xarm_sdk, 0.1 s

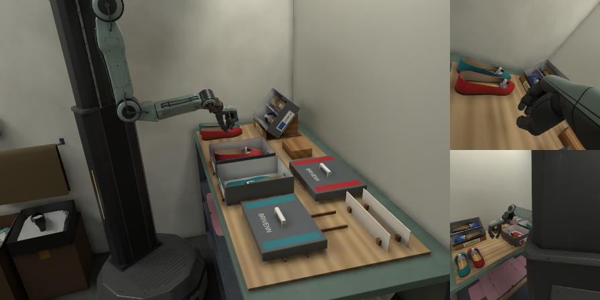R 227 452 123, -3 20 -98, -12 97 20, 12, tips 20 41 149, 31 72 150, 9 72 150, -13 48 80. Base. Camera 1367 -787 767, -62 66 -41, 75 66 -7
arm.set_servo_cartesian([227.4, 451.9, 122.6, 168.4, -0.1, -172.9])
arm.set_gripper_position(88)
arm.move_thumb(19.9, 40.8, 148.7)
arm.move_index(30.9, 71.8, 150.3)
arm.move_middle(8.6, 71.8, 150.2)
arm.move_ring(-13.3, 48.5, 79.6)
base.move(0.0, 0.0, 0.0)

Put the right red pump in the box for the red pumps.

arm.set_servo_cartesian([189.0, 479.8, 113.5, 168.7, -1.1, -158.9])
arm.set_gripper_position(91)
arm.move_thumb(19.9, 40.9, 148.7)
arm.move_middle(8.6, 71.2, 150.3)
arm.move_ring(-13.2, 48.3, 79.1)
base.move(0.1, 0.0, 0.0)
